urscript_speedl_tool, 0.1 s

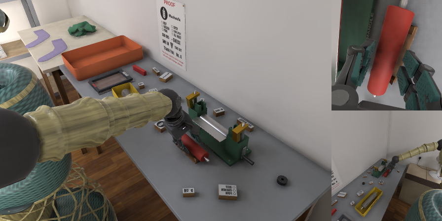R 42 668 673, 30 93 21, -77 37 -52, 49. Camera 722, -4 61 79, 100 6 0

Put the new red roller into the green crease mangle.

speedl(in_tool([0.003, -0.007, 0.059, 0.00, 0.00, 0.00]), a=5)
rq_move(143)
